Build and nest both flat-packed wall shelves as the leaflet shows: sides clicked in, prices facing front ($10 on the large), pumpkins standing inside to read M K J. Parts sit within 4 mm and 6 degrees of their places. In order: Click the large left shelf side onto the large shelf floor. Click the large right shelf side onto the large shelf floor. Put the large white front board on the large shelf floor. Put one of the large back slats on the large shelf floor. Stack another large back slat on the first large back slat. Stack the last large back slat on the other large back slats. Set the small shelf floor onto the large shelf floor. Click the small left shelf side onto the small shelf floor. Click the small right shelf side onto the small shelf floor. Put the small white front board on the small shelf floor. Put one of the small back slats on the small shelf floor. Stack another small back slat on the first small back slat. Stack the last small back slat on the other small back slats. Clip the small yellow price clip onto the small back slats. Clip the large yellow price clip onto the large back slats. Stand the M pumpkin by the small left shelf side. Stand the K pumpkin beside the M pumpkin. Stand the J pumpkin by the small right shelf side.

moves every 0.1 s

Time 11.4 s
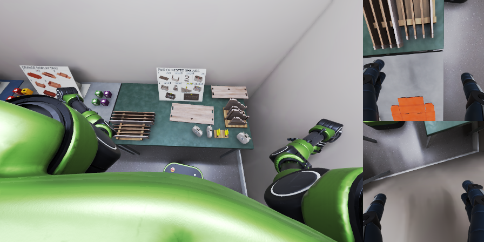C565 R682699288500600500521500598126t500425646i512574647m488574647e611632263 L338694337500600500479500402126t500575645i512426647m488426647e405635296

R500499499 L500499499t500499500i500501500m500501500
R498496497501499497500 L505499505500503500500t500491500i500509500m500509500
R495491494503498493500 L513498516500506499500t500488500i500512500m500512500
R489484489506496487500 L525497530500512499500t500489500i500511500m500511500
R484476484510494481500 L535496542500517498500t500489500i500511500m500511500
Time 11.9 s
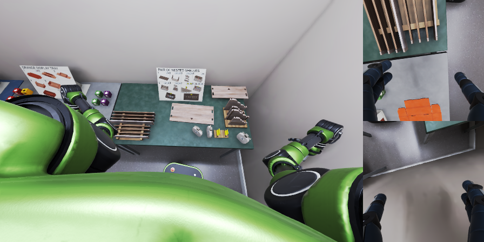C565 R680696287509600504518494598126t500425646i512574647m488574647e605637260 L342693343501600500471500404106t500562646i512439647m488439647e407635297

R479469478512493475500 L542495550500520498500t500489500i500511500m500511500
R475462474514491470500 L547495552500522497500t500489500i500511500m500511500
R473458472516490467500 L551494552500522497500t500489500i500511500m500511500
R472456471517490465500 L554494550500522497500t500489500i500511500m500511500
R473457472516490466500 L556494548499522497500t500489500i500511500m500511500
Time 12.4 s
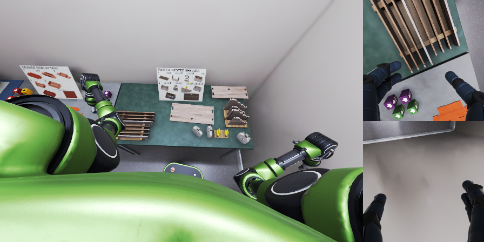C565 R672681277546585527499470596126t500425646i512574647m488574647e576653243 L362691364504600498444501417072t500545646i512456647m488456647e416635306

R475460474515491469500 L558494546499523497500t500489500i500511500m500511500
R480466478513493473500 L561493543499523497500t500489500i500512500m500512500
R484473483511494479500 L563493541499523498500t500488500i500512500m500512500
R490482488507496485500 L565493538499522498500t500488500i500512500m500512500
R495490493 L566493535499522498500t500491500
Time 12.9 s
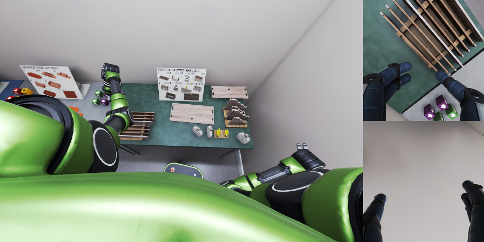C565 R665669271566561543479460589126t500425646i512574647m488574647e551655230 L387689381506600495421501439037t500528646i512473647m488473647e427633313

R498496497502499496500 L568493532499522498500t500489497i500508498m500508498
R500499498 L569493529499523498500t500496500i500504500m500504500
L570493526499523498500t500491497i500507498m500507498
L571493523498523498500t500481492i500515495m500515495
L572493519498522498500t500496499i500503499m500503499
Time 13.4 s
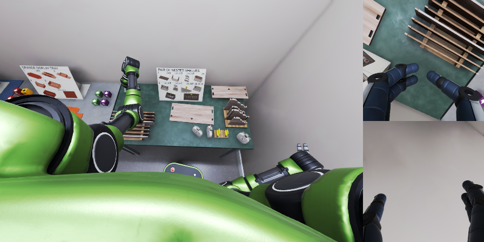C565 R664668270567559544478460589126t500425646i512574647m488574647e548655229 L415687393506599490406502467007t500510641i512486644m488486644e439632318

L573493516498522498500t500507503i500496502m500496502
L574493513498522498500
L574493510498523499500i500496502m500496502
L574493507498523499500
L574493504498523499500
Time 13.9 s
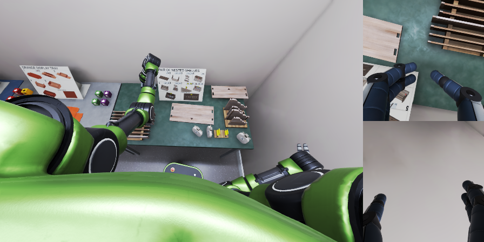C565 R664668270567559544478460589126t500425646i512574647m488574647e547655229 L444684398503599485400503498024t500521645i512480647m488480647e452631320

L575493501498523499500
L575493497498523499500
L575493494498522499500
L574492491498522500500
L574492488498522500500
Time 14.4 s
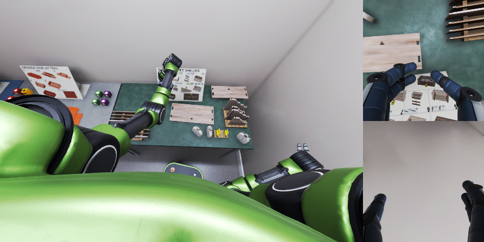C565 R664668270567560544478460589126t500425646i512574647m488574647e547655229 L474682397498598482404503529024t500521645i512480647m488480647e466630319

L573493485498523500500
L572493482497523500500
L571493479497523500500
L570493475498523500500
L570493472498522500500
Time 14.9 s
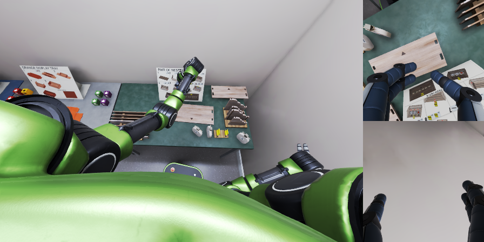C565 R664668270567560544478460589126t500425646i512574647m488574647e547655229 L503679389491598480418504558024t500521645i512480647m488480647e479628315

L568492470498522501500
L567492467498523501500
L565492465498523501500
L563492462498522501500
L557493464498520501500
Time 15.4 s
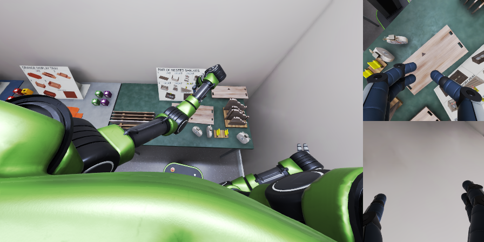C565 R664669270567560544478460589126t500425646i512574647m488574647e547655229 L530676376483597482440505580024t500521645i512480647m488480647e492627308

L548494467498517501500
L533495476499513501500
L518497486
L507498494
hold
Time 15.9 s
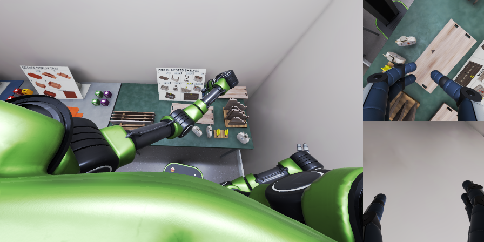C565 R664668270567560544478459589126t500425646i512574647m488574647e547655229 L541675369479596483452505588024t500521645i512480647m488480647e498626304

hold
hold
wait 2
R498499498 L498498499
L497498498
hold
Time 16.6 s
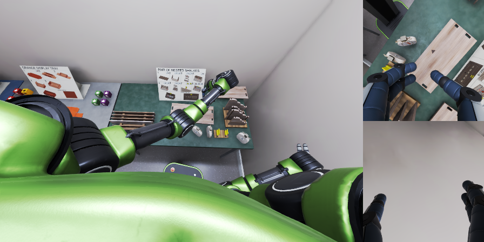C565 R664669270567560544478459589126t500425646i512574647m488574647e547655229 L541675369479596483452505587024t500521645i512480647m488480647e498626303

hold
hold
hold
B501500499
B506501494
R499499499 B514503484
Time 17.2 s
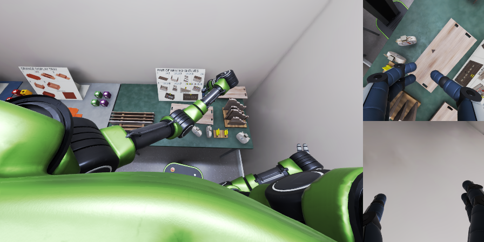C565 R664668271567559544478459589126t500425646i512574647m488574647e547655230 L541674369479596483452505588024t500521645i512480647m488480647e497626304

B524505472
B533507462
B541508454
B548509447
B553509441
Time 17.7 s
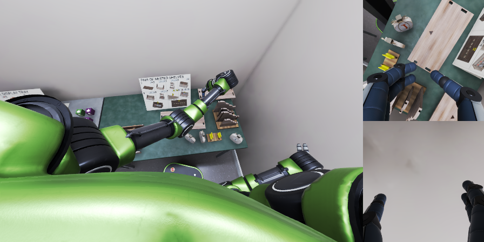C565 R664668270567559544478459589126t500425646i512574647m488574647e547655228 L541675369479596483452505587024t500521645i512480647m488480647e497626301

B555509438
B556509437
B555509438
B552509440
B548509445
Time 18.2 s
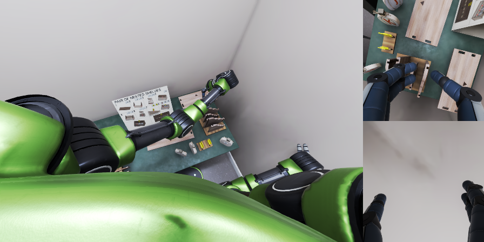C565 R664669270567560544478460589126t500425646i512574647m488574647e547655227 L541675368479596483452505587024t500521645i512480647m488480647e496626300

B542508452
B535507461
B526505471
B516503481
B506501492
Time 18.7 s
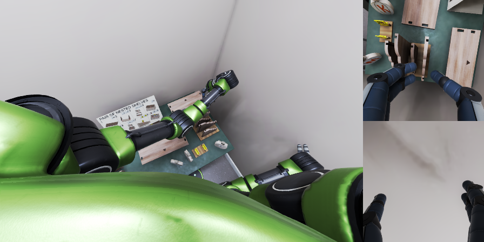C565 R664669269567560544478460589126t500425646i512574647m488574647e546655227 L541675367479596483452505587024t500521645i512480647m488480647e497627301

hold
hold
hold
hold
L499501503
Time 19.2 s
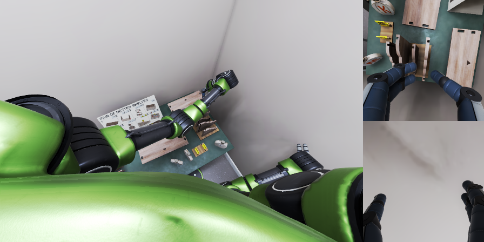C565 R664668270567559544478459589126t500425646i512574647m488574647e547655230 L541675369479596483452505587024t500521645i512480647m488480647e498626304

hold
hold
hold
hold
hold
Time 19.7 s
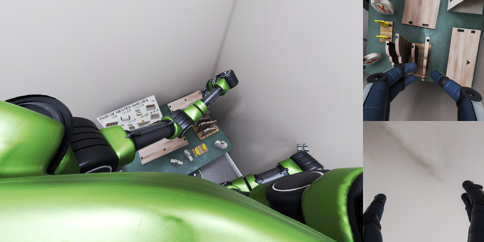C565 R664668270567559544478459589126t500425646i512574647m488574647e547655229 L541675368479596483452505587024t500521645i512480647m488480647e498626303

hold
hold
hold
R499503499e501504500 L499503499e501503501
R498510498e501512500 L499510498e500511501
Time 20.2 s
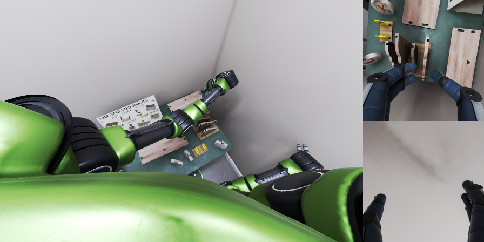C565 R664669270567560544478460589126t500425646i512574647m488574647e547655229 L541675368479596483452505587024t500521645i512480647m488480647e498626303

R498520498e500520500 L498520498e500520500
R498528499e500525500 L498529499e500525501
R499532500e500527500 L499532500e500527501
R499532500e500528500 L499532500e501527501
R499530499e500528500 L499530499e501527501
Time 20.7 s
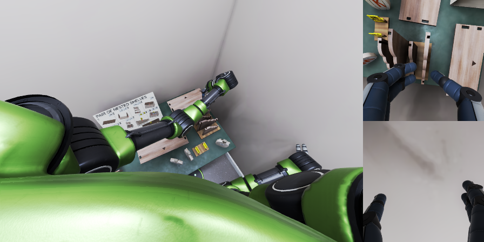C565 R664670270567560544478460589126t500425646i512574647m488574647e546654229 L541676369479596483452505588024t500521645i512480647m488480647e498625303

R499527499e501528500 L498527499e500527500
R498526499e501528500 L498527498e500527500
R498526499e501528500 L498526499e501527501
R499524499e502528501 L499525499e501527501
R499519499e503527501 L499519499e501525501
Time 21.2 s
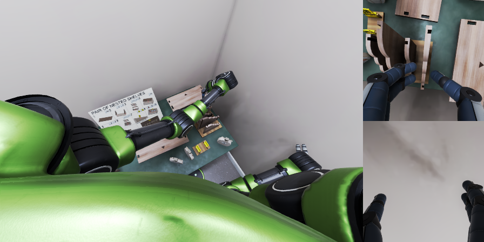C565 R664670270567560544478459589126t500425646i512574647m488574647e546654229 L541676369479596483452505587024t500521645i512480647m488480647e498625303

Re503519501 Le501517501
R499504499 L499504499
hold
hold
L498501499
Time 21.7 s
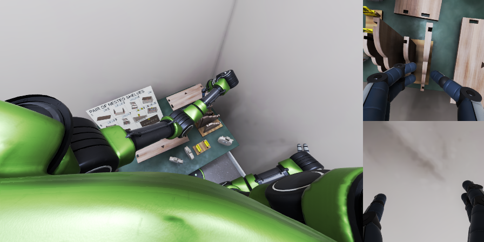C565 R664668270567559544478459589126t500425646i512574647m488574647e547655229 L541674368479596483452505587024t500521645i512480647m488480647e498626303

L498505500
L498510500
L498509500
hold
L499502499
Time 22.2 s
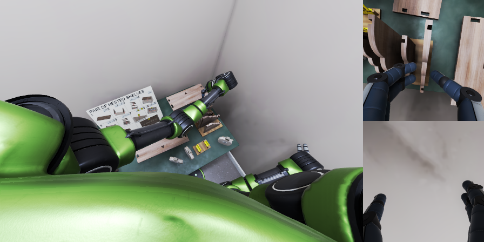C565 R664668270567560544478460589126t500425646i512574647m488574647e547655229 L541677369479596483452505587024t500521645i512480647m488480647e498626303

hold
hold
hold
L499508499
L499517500
L499525500
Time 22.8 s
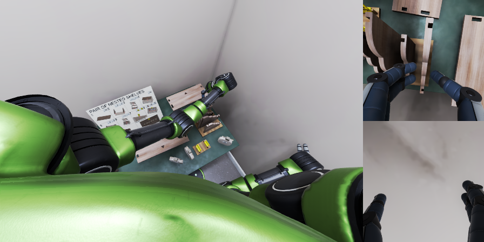C565 R664668270567560544478459589126t500425646i512574647m488574647e547655229 L541680369479596483452505588024t500521645i512480647m488480647e498626303

L499527500
L499525500
L499522499
L499520499
L499518499
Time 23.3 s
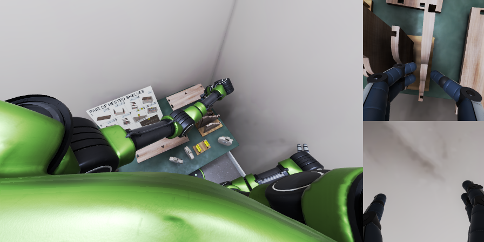C565 R664668270567560544478460589126t500425646i512574647m488574647e547655229 L541690369479596483452505587024t500521645i512480647m488480647e498626304

L498512499500500499500
hold
L498502499
Lt500497500i500504500m500504500
Lt500496500i500505500m500505500
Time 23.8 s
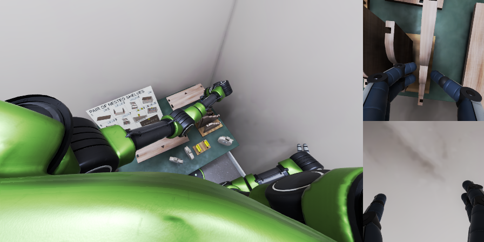C565 R664668270567560544478460589126t500425646i512574647m488574647e547655229 L541693369480596483452505587023t500520645i512481647m488481647e498625304

L499499499t500496500i500505500m500505500
Lt500496500i500505500m500505500
Lt500496500i500505500m500505500
Lt500496500i500505500m500505500
Lt500496501i500506500m500506500
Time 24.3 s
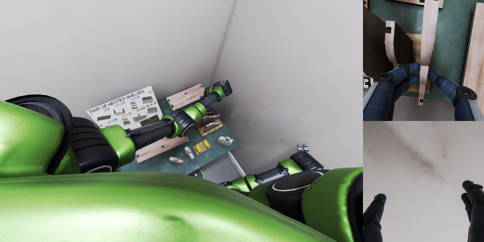C565 R664668270567560544478459589126t500425646i512574647m488574647e547655229 L541693369480596483452505587010t500514645i512488647m488488647e498625304

Lt500495498i500505498m500505498
Lt500482491i500514493m500514493
Lt500471482i500522488m500523488
Lt500469480i500525486m500525486
Li500526486m500526486
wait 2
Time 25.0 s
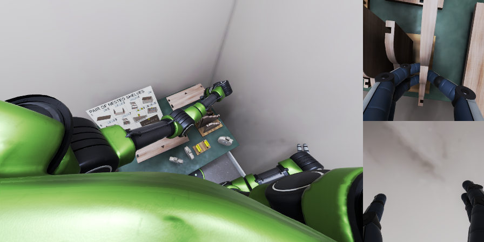C565 R664668270567560544478459589126t500425646i512574647m488574647e547655229 L541693369480596483452506587005t500512644i512489646m488489646e498625304

L499488499
L499477500
L499461500
L499450499
L499443499
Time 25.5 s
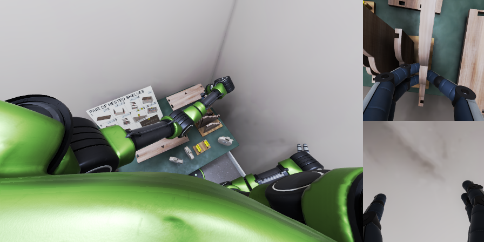C565 R664668270567560544478460589126t500425646i512574647m488574647e547655229 L541683369480597483452505587005t500511644i512489646m488489646e497626303

L499441499
L499447499
L499457499
L499472499
hold
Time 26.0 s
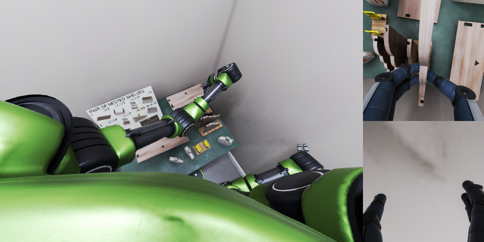C565 R664668270567560544478459589126t500425646i512574647m488574647e547655229 L541664369480597483452505587005t500511644i512489646m488489646e499625304

hold
hold
hold
hold
R499497499 L498497499
R499492499e501493500 L498492499e500492501
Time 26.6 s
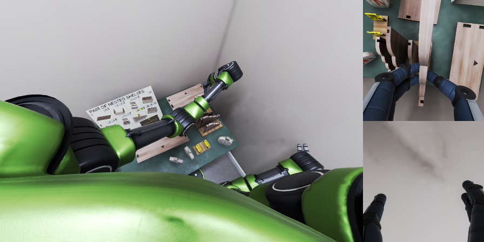C565 R664668270567560544478460589126t500425646i512574647m488574647e547655229 L541663369480596483452505587005t500511644i512489646m488489646e499625305

R499484499e501485500 L498484499t500471483e500484501
R498475499e501477500 L499475499e501476501
R498468499e502474501 L499468499e501472501
R498466499e503473501 L499466499e502470501
R499468499e502473501 L499468499e501470501
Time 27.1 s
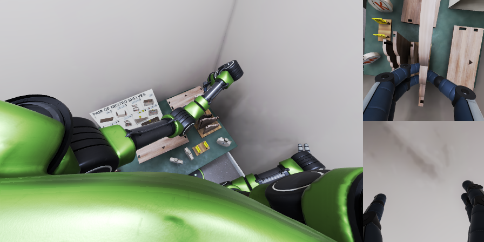C565 R664667270567560544478459589126t500425646i512574647m488574647e547656229 L541661369480596483452505587005t500511644i512489646m488489646e499626305

R499471499e502472500 L499471499e501471501
R499472499e501472500 L498472499e501471501
R499472499e501472500 L498471499e501471501
R499471499e501472500 L498471499e501471501
R499471499e501472500 L498471499e501471501
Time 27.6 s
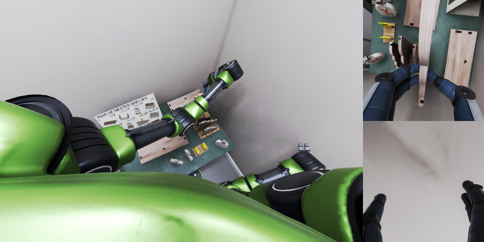C565 R664667270567560544478460589126t500425646i512574647m488574647e547656229 L541661369480596483452505587005t500511644i512489646m488489646e499626305

R499471499e501472500 L499471499e501471501
R499474499e500472500 L499474499e501471500
R498481499e499474499 L499480499e500474500
R498489499
hold
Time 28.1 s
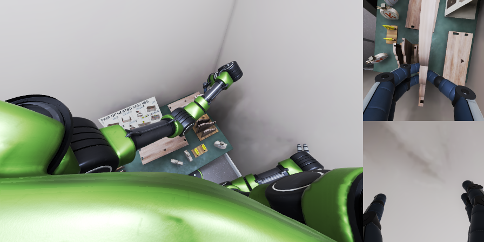C565 R664669270567560544478459589126t500425646i512574647m488574647e547655229 L541663369480596483452505587005t500511644i512489646m488489646e499625305

hold
hold
B498499500
B491493500
B479483500
B468473500
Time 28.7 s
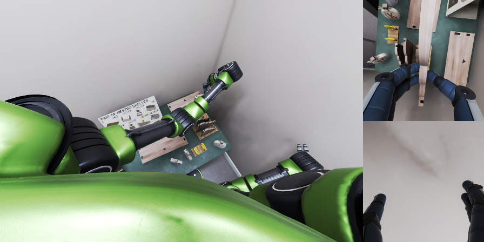C566 R665668268567560544478460589126t500425646i512574647m488574647e548655226 L542664367480596482452506587005t500511644i512489646m488489646e500625301

R503500492 B461468499
B460467499
B465471499
B475479500
Lt500472483i500527485m500527485 B488490500
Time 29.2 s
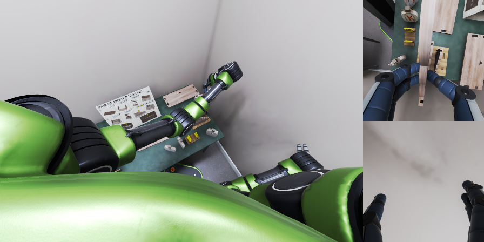C565 R663669272567559545478459588126t500425646i512574647m488574647e544655233 L540662371479597484452504588005t500511644i512489646m488489646e497625309

hold
hold
hold
hold
hold
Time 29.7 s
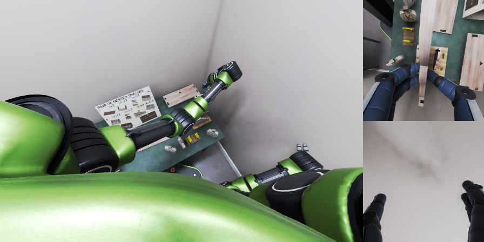C565 R664668269567560544477460589126t500425646i512574647m488574647e548655227 L541664368480596482452506587005t500512644i512489646m488489646e500624302

hold
hold
hold
hold
hold
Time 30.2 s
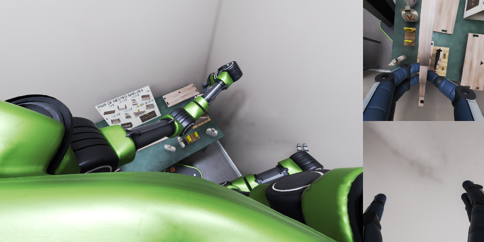C565 R664669270567560544478460589126t500425646i512574647m488574647e546655229 L541663369480596483452505587005t500512644i512489646m488489646e498625305

hold
hold
hold
L496500501500495497500
L491502506500490492500
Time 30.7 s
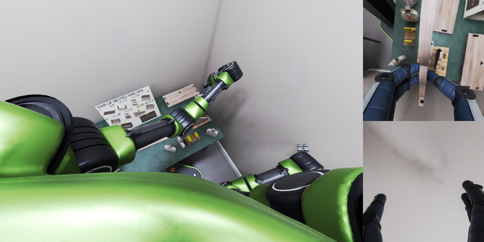C565 R664669270567560544478459589126t500425646i512574647m488574647e546655229 L541663369481597483451506587005t500512644i512489646m488489646e498625305

L484505512501483487500
L480508515501477482500
L476510516501471479500
L474512516500468477500
L472515515500465477500
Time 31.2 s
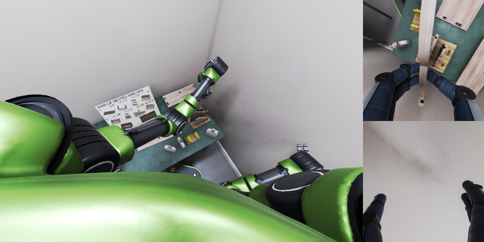C565 R664668270567560544478460589126t500425646i512574647m488574647e547655229 L535667374510598482429519568005t500512644i512489646m488489646e489630307

L470516514499464477500
L469517512499463477500
L468517510498463478500
L467518508497462478500
L466517505496462479500
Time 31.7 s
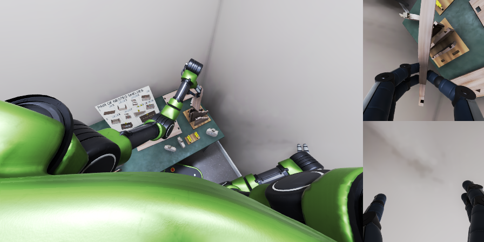C565 R664668270567560544478459589126t500425646i512574647m488574647e547655229 L524674380546589495415546526005t500512644i512489646m488489646e474638304

L465517502496461480500
L464516499495460480500
L463515496494460481500
L462515493493459481500
L460514490492459482500t500472484
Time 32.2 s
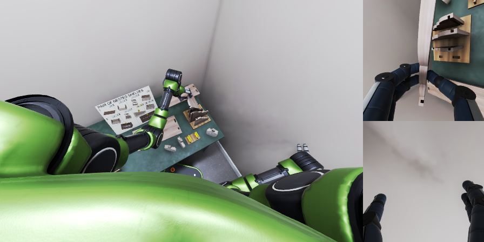C565 R664668270567560544478459589126t500425646i512574647m488574647e547655229 L511680381564574521430568477005t500512644i512489646m488489646e460647293

L458513487492458483500
L456512483491458484500
L455512480490458484500
L453511478489458485500
L452511476488457486500
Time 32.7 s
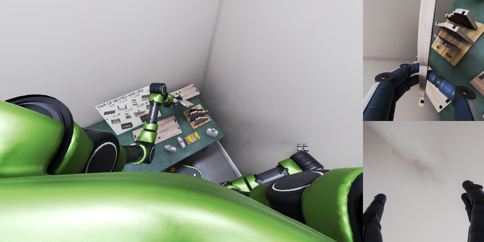C565 R664668270567559544478460589126t500425646i512574647m488574647e547655229 L493685375559564550472574438005t500512644i512489646m488489646e452654275

L449511474487457487500
L448511473487457487500
L445511472487457488500
L444511471486457489500
L442512470486458490500
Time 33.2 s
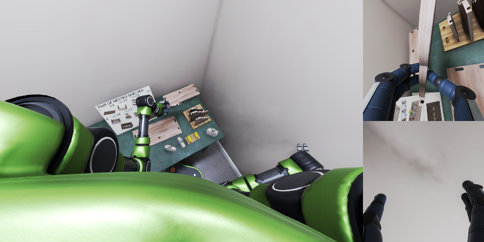C565 R664668270567559544478460589126t500425646i512574647m488574647e547655229 L472690366534567566527561425005t500512644i512489646m488489646e449656256

L440512470486458490500
L439513469486458490500
L438513468486457490500
L438514466486457490500
L438515465486457490500
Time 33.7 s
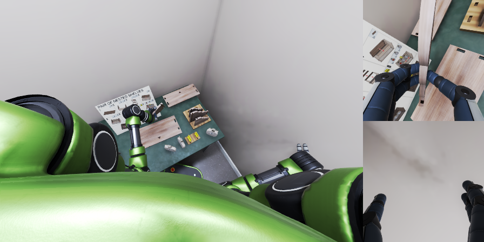C565 R664668270567559544478460589126t500425646i512574647m488574647e547655230 L446696354505577563574540446005t500512644i512489646m488489646e452655245

L439515463486457490500
L440516461486457490500
L441516458487457489500
L443517456487457489500
L446517453488457488500
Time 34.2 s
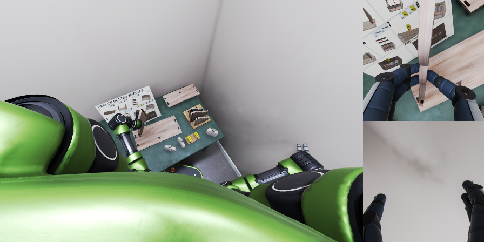C565 R664668270567559544478460589126t500425646i512574647m488574647e547655230 L422703338485589544598519493005t500512644i512489646m488489646e458654242

L449518452488457488500
L456523454489461488500
L464530460491467490500t500473485i500528484m500528484
L476535473494478493500
L487536485
